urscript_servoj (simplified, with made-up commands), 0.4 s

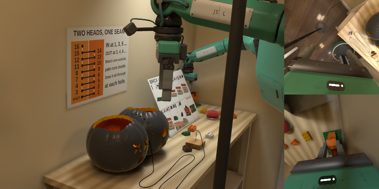R joints 73 96 -100 65 -78 67 91, 313 -863 875, -2 -2 -100, 82 -57 -1, 30. L joints 119 63 -106 97 104 -99 33, 566 417 1164, 0 0 -100, 0 -100 0, 110. Torso joints 663. Base. Camera 636 1219 1345, -2 -97 -24, -100 1 5
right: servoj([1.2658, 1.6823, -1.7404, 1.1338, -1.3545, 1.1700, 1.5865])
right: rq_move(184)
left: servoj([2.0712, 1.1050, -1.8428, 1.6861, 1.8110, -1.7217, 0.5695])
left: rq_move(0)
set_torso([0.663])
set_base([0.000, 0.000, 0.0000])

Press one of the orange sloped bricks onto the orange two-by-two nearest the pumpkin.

right: servoj([1.2541, 1.6657, -1.7594, 1.1083, -1.3154, 1.1439, 1.5637])
right: rq_move(206)
set_base([0.000, 0.000, -0.0001])
